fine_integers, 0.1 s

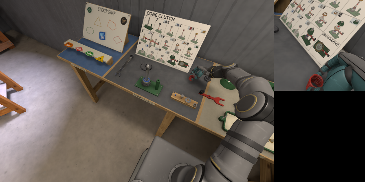R 612 142 868, -21 37 -90, 87 50 0, 13, tips 13 21 104, 13 56 105, 5 37 58. Base. Camera 2 194 1459, 48 28 -83, 50 -87 0
61211,14197,86786,-13774,-23749,-3098,1310,1250,2083,10434,1308,5618,10535,549,3689,5755,0,0,0

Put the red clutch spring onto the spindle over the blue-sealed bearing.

59016,17360,91201,-13767,-23749,-3092,0,1300,2862,10283,1395,4888,10374,548,3690,5491,-8,4,0
